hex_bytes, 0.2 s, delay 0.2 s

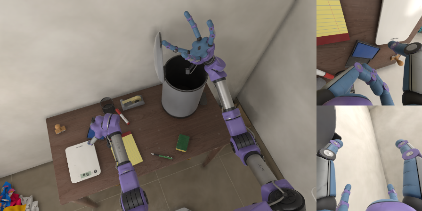R 132 761 737, -63 -78 3, 77 -63 -9, 195, tips 0 -110 179, 109 0 179, 0 109 179, -109 0 179. L -337 1355 538, -47 86 19, -40 -2 -92, 150, tips 0 85 179, -26 0 112, 0 -85 179, 16 0 145. Camera 1434, 2 89 46, 100 -2 0

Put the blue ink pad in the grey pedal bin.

8008008008008008000008008008008008008008008008008008008007C37EF8118E88469883C1800800800800800800800800800800800800
